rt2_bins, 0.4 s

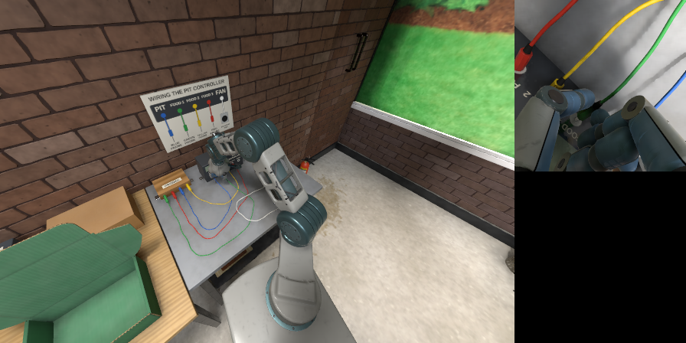R 683 67 58, 35 0 -94, -25 96 -9, 1, tips 0 -22 161, -16 0 125, 0 -1 146, 23 0 96. Base. Camera 14 131 738, 64 -27 -72, -39 -92 0

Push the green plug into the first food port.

0 133 129 128 128 128 128 255 128 128 128 128 128 128 128 128 128 128 128 128 128 128 128
